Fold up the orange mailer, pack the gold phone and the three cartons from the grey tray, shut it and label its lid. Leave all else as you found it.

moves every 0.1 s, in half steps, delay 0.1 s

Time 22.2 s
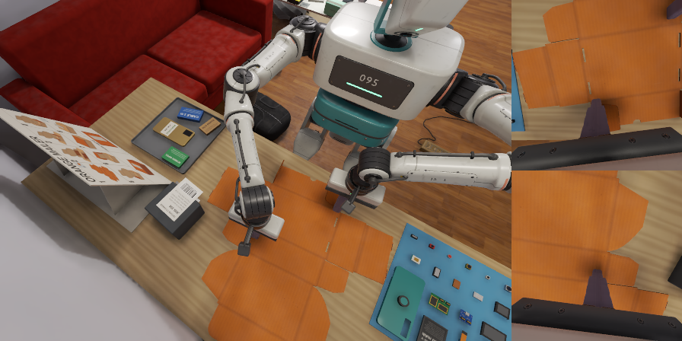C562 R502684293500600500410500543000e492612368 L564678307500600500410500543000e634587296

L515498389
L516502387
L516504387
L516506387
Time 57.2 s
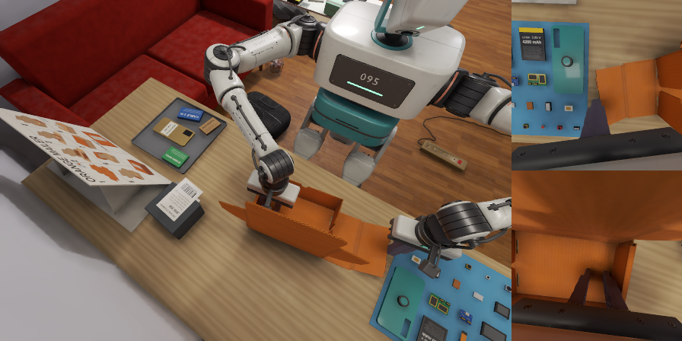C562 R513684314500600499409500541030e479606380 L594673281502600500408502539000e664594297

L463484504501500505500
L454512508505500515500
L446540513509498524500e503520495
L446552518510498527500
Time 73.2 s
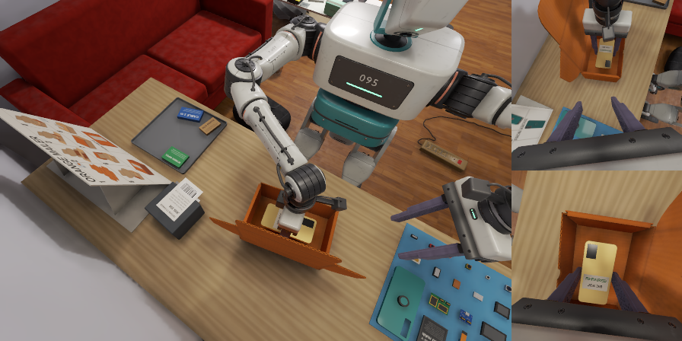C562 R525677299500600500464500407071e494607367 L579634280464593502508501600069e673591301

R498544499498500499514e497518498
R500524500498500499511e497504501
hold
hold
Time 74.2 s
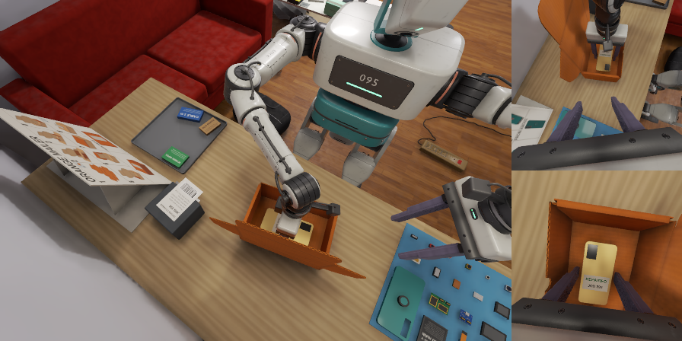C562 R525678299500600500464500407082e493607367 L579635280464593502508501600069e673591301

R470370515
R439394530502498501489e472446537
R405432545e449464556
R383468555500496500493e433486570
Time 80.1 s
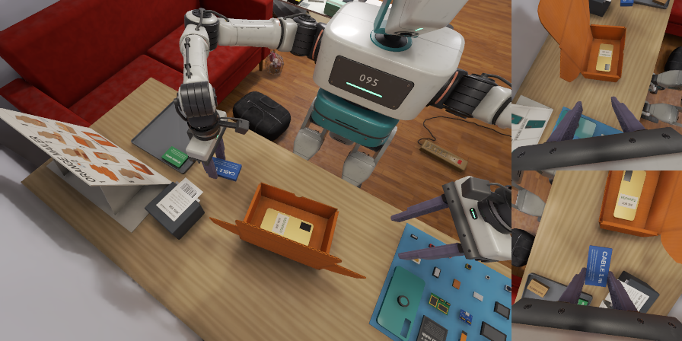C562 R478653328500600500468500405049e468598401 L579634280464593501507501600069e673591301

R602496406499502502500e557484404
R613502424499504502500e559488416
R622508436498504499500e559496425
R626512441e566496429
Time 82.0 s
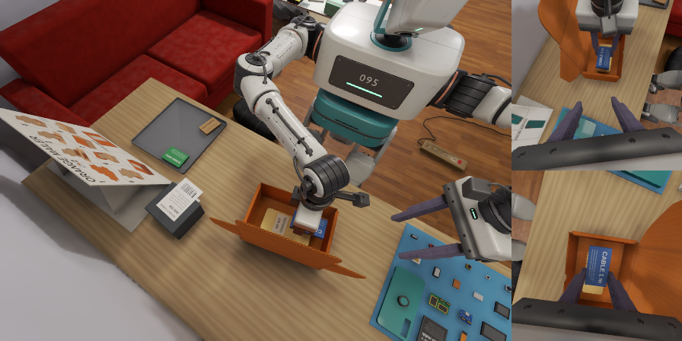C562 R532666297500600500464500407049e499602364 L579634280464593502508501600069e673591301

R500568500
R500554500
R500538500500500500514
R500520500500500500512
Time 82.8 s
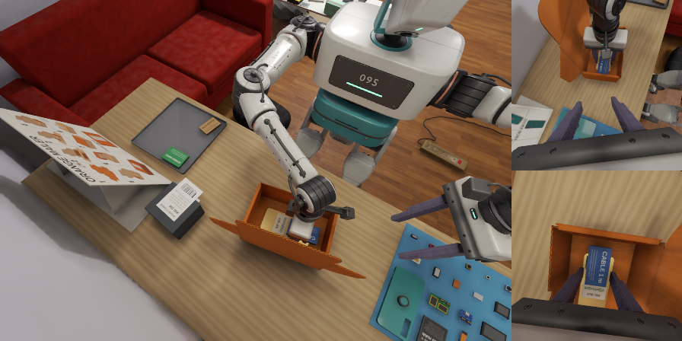C562 R532681297500600500464500407061e498608364 L579634280464593502508501600069e673591301

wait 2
R499438502
R491382504500504500507
R460378518500516500500e479438529
R425408535500528500517e454450545
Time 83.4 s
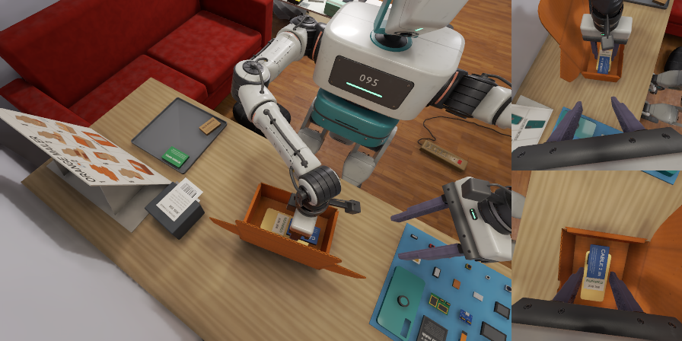C562 R530665297500600499462499408061e497599367 L579634280464593502508501600069e673591301

R393444550500538500500e433468561
R378474557501546498511e424484572
R371488560503550499500
R370490562502550501505
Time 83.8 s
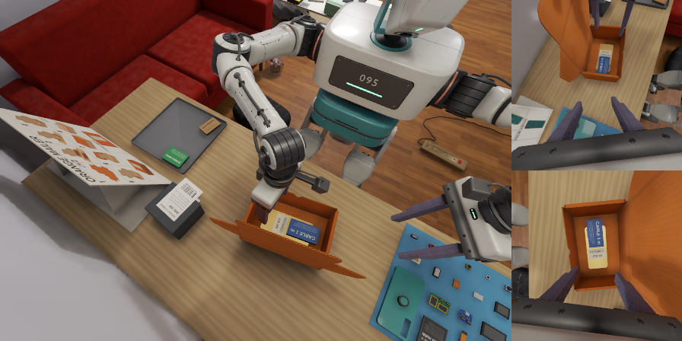C562 R506654308500600499435499424089e481595382 L579634280464593502508501600069e673591301

R373500566502552501500
R376510572502556501500e448506583
R384522579502560501500e453508586
R389530582500564500500e457516591
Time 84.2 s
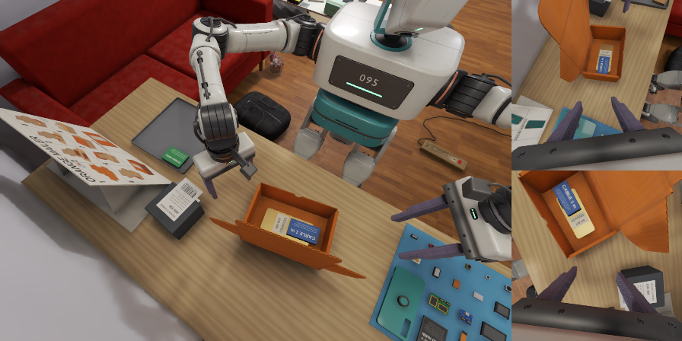C562 R478655324500600500410499457094e469597401 L579634280464593502508501600069e673591301

R391536583500566500500e465522586
R391538585500566500500e472522581
R391538585503566499500
R391536585502566501500
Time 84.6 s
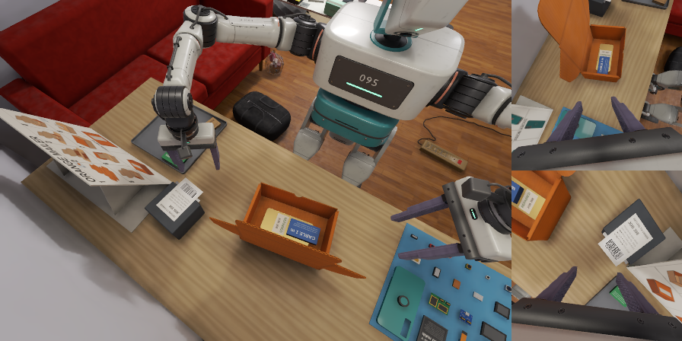C562 R451664345500600499401500513094e462602419 L579634280464593502508501600069e673591301

R391538585500566500500
R398536578500560500500
R438522548502536501500e499508527
R479506516501512503500e501494507
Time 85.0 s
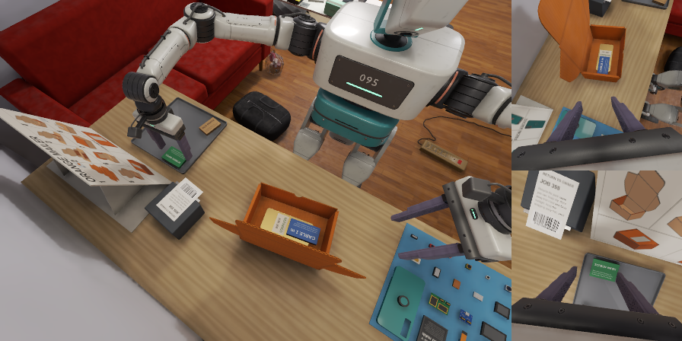C562 R432671360501600500414501551094e461607430 L579634280464593502508501600069e673591301

Re500496500
hold
hold
R502528497
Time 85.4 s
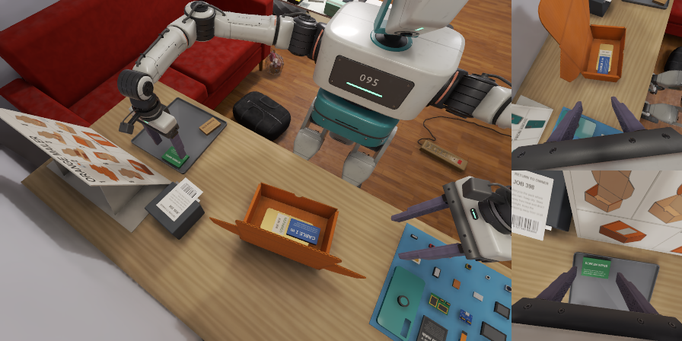C562 R431671361499600500415500552094e461606430 L579634280464593502508501600069e673591301

R501554494
R500558496
R501546498
R502526501
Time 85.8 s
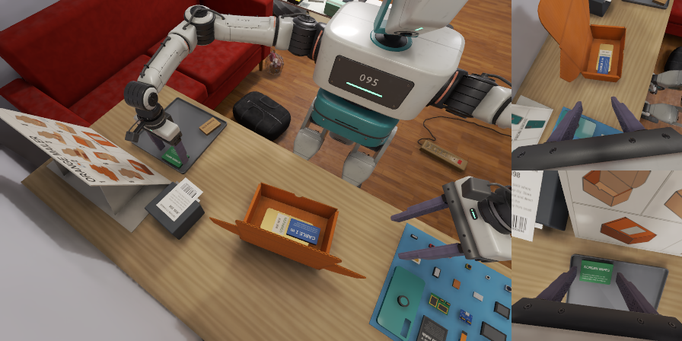C562 R431681360499600500415500552094e460610430 L579634280464593502508501600069e673591301

R500508500
hold
R500500500500500500479
R500500500
hold
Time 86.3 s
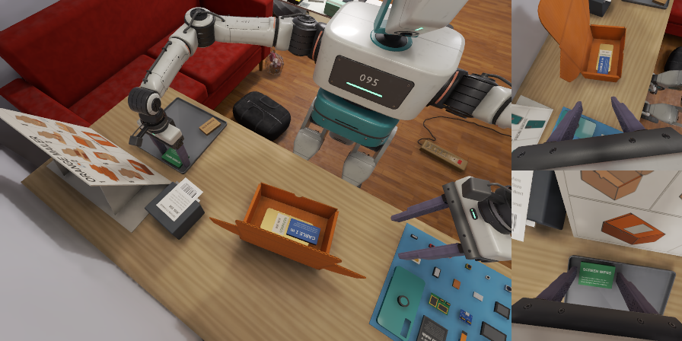C562 R431683360499600500415500552094e460610430 L579634280464593502508501600069e673591301

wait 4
R500500500500500500492
hold
hold
R501442498500498500500
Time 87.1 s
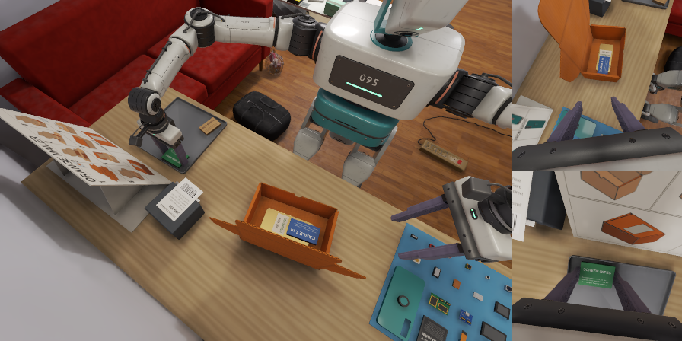C562 R431683360499600500415500552078e460610430 L579634280464593502508501600069e673591301

R509388492500494500500e506458494
R541386468500474500500
R574418443503450499500
R595450425503436499500
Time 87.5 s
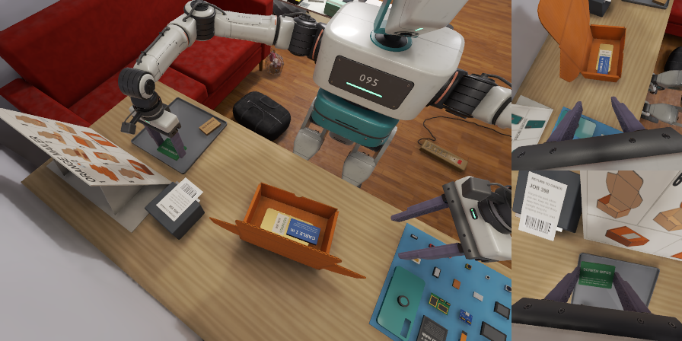C562 R437663355499600499408500539078e462602425 L579634280464593502508501600069e673591301

R604472419500430500500e512476438
R607480418500426500500
R608478416500426500500
R606480415501428498500
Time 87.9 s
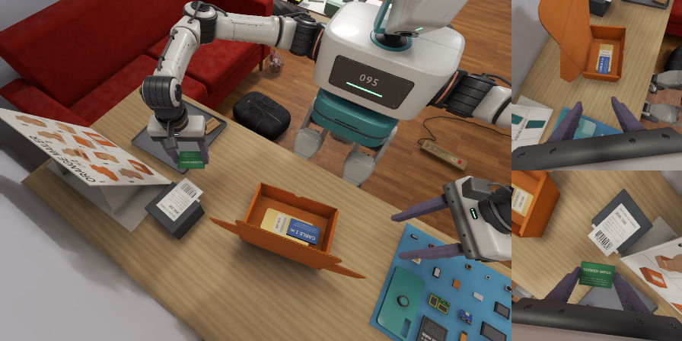C562 R460656337499600500401499486078e465598409 L579634280464593501508501600069e673591301

R608484416499428497500e537484415
R609490417498428499500e542486418
R612496421497430501500e548492417
R615508427498432499500e552498421
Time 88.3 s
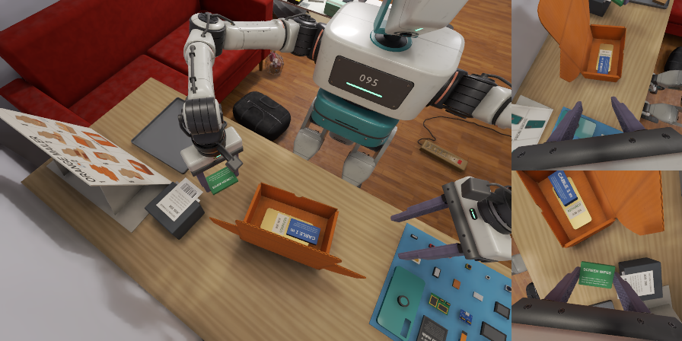C562 R484653319499600500424500436078e475595390 L579634280464593501508501600069e673591301

R616518430498436499500
R613532435498448499500
R601544445500462500500
R562532468500478500500
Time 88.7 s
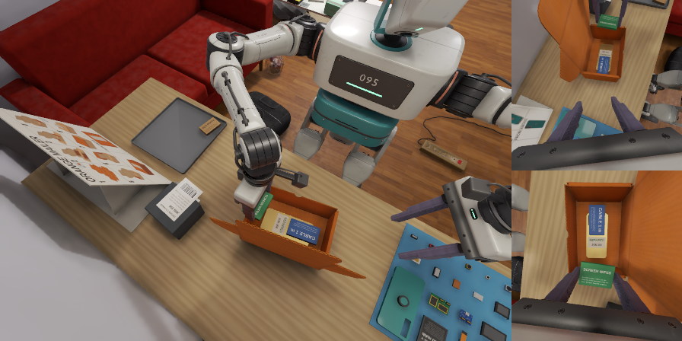C562 R509659304500600501459500409078e488599373 L579634280464593502508501600069e673591301

R519510490
hold
R497500501498502499500
hold
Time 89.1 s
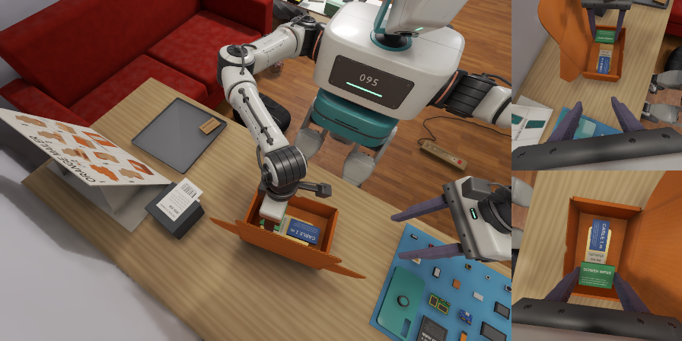C562 R514661302500600500464500407078e489600372 L579634280464593502508501600069e673591301

hold
R500530500
R500560500e494522499
R497574501e493526501
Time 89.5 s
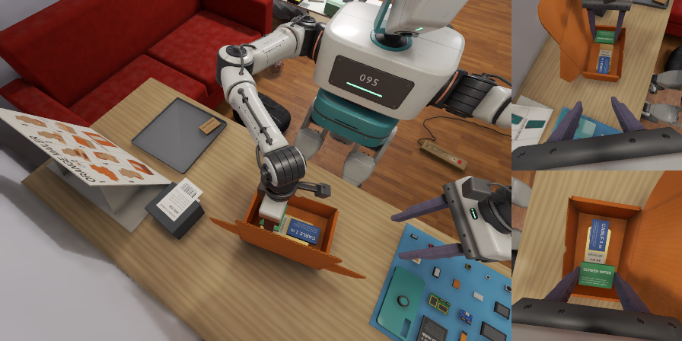C562 R514666302500600500464500407078e488602372 L579634280464593502508501600069e673591301

R497568501
R500556500
R501538498500500500514
R500520500500500500513
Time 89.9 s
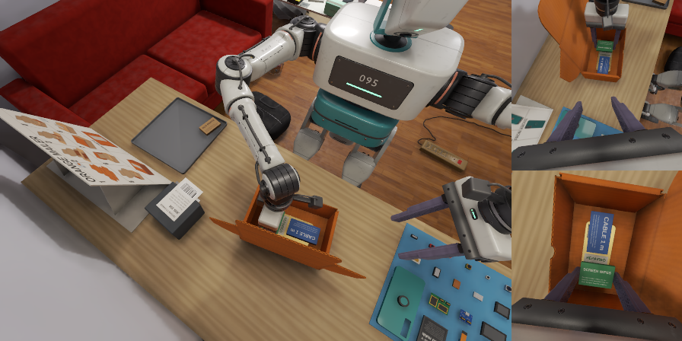C562 R514679301500600500464500407078e488608372 L579634280464593502508501600069e673591301

hold
hold
hold
hold
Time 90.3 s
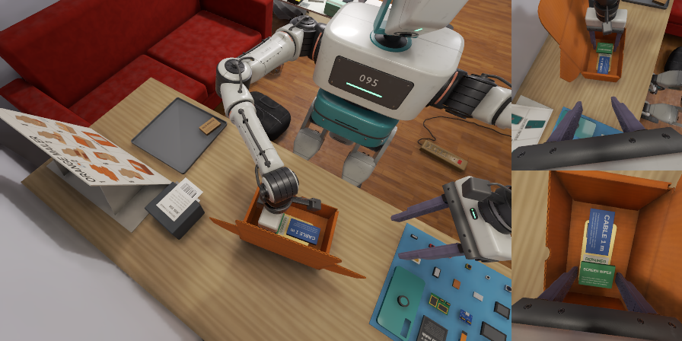C562 R514681301500600500464500407091e487609372 L579634280464593502508501600069e673591301

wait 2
R500442500
R495386504500504500491
R469376519500522500500e490436526
R438402536500542500478
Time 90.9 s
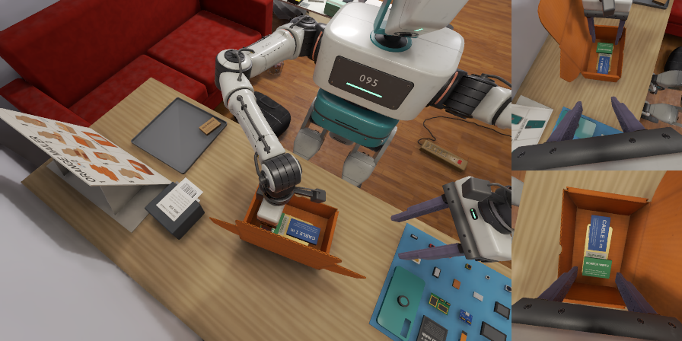C562 R511662303500600500457500410082e487599374 L579634280464593502508501600069e673591301

R409438551500560500500
R393470566500572500492
R395490583501576498500e437492591
R406502596501576498500e440494602
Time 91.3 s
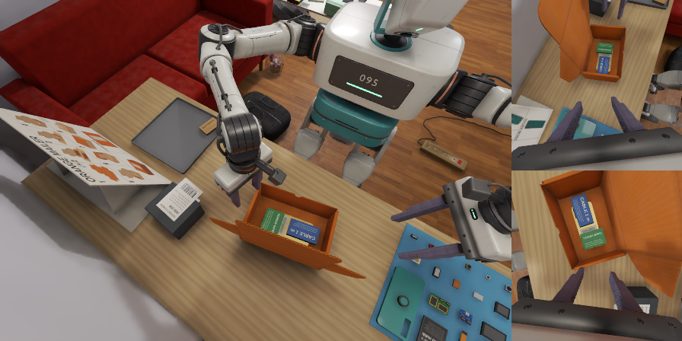C562 R490653318500600499418499443061e474595391 L579634280464593502508501600069e673591301

R426514610502570501500
R445526621502566501500
R454530626503562499500
R455532627503560499500
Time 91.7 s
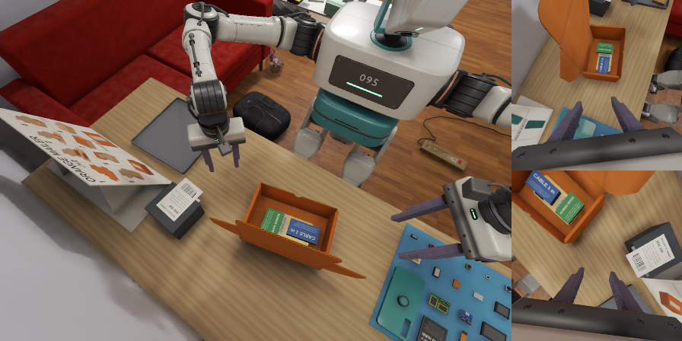C562 R476658343500600499400499491061e463599418 L579634280464593502508501600069e673591301

R456532625503560499500
R456532625503562499500e498530625
R455532627503562499500
R455532627501560498500
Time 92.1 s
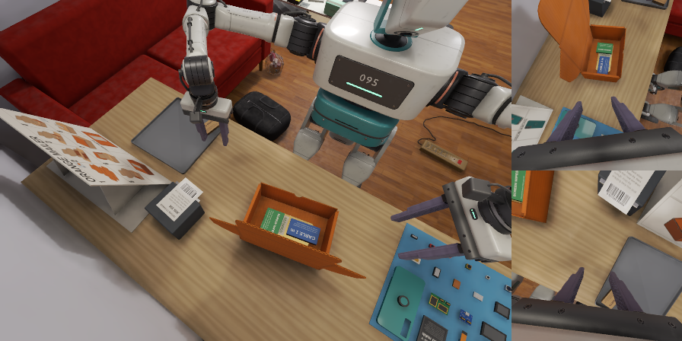C562 R466665371500600499407500537061e462606446 L579634280464593502508501600069e673591301

R457532628501560498500
R460530618503556499500
R476518571503534502500
R491506525
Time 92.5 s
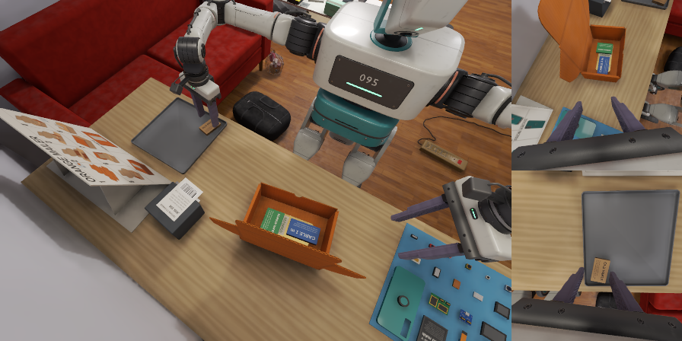C562 R459671394500600499428501569061e470617468 L579634280464593502508501600069e673591301

hold
hold
R499528497500500500500
R500554496
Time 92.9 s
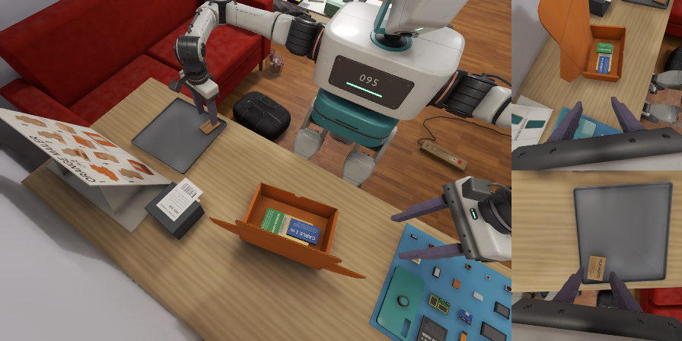C562 R459673394499600500428500569061e470617468 L579634280464593502508501600069e673591301

R499558497
R500546500
R500526500
hold
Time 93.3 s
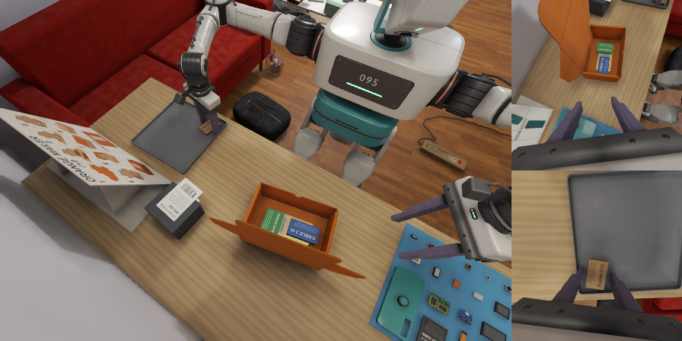C562 R459683394499600500428500569061e470618468 L579634280464593502508501600069e673591301

hold
R501498498500500500477
hold
R500500500
hold
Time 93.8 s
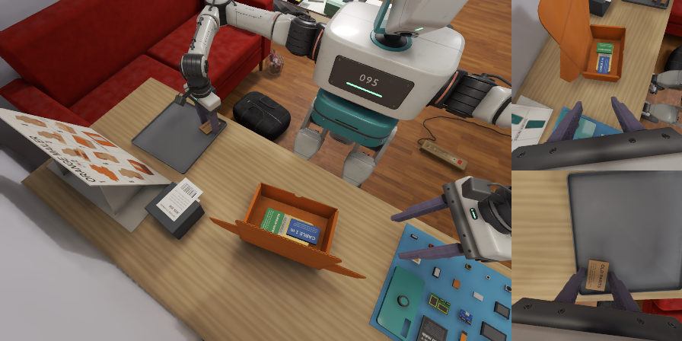C562 R459683394499600500428500569044e470618468 L579634280464593502508501600069e673591301

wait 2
R500502500500500500492
R501492498
R502448492500496500500
R507404476500488500500
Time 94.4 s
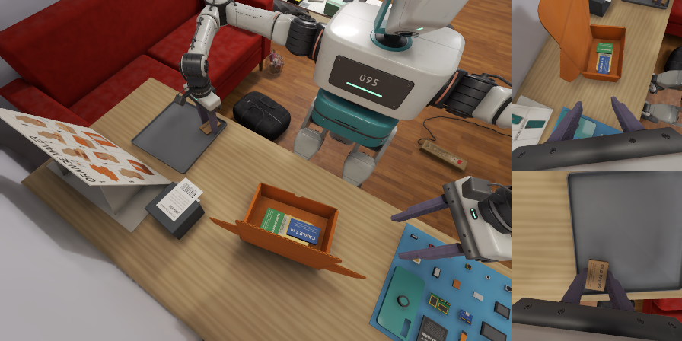C562 R459681394500600500428500569044e470617468 L579634280464593502508501600069e673591301

R520410440500468500500
R534440404503448499500e464448406
R539462384503438499500e468442387
R540470378500436500500e480446382
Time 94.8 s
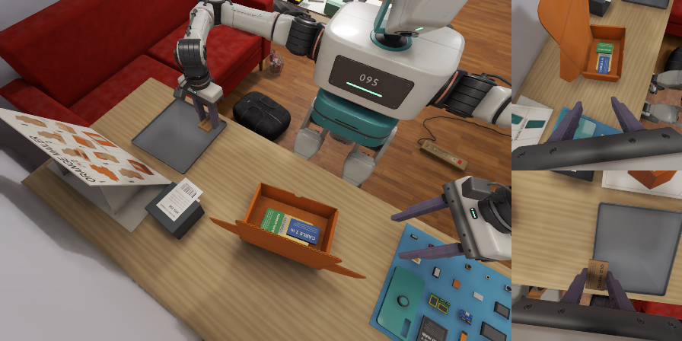C562 R464664378500600501411499545044e463607448 L579634280464593501507501600069e673591301

R543476377497436501500e491456382
R543476377497436501500e501464381
R542476379498436499500e511472380
R541478376498436499500e523474379
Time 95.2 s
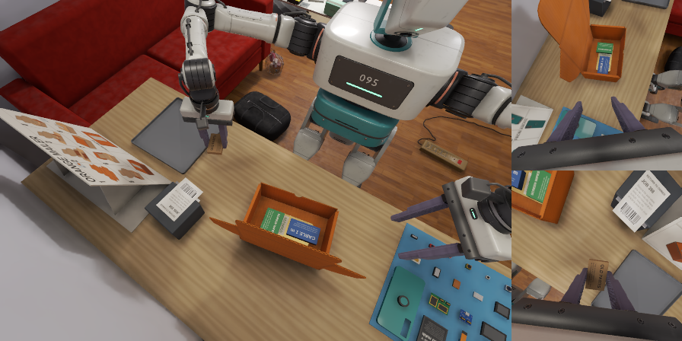C562 R473658351500600501400500498044e463598421 L579634280464593501507501600069e673591301

R543480377497434501500
R548480380497434501500
R560488391497432501500
R575496405497430501500e553496406
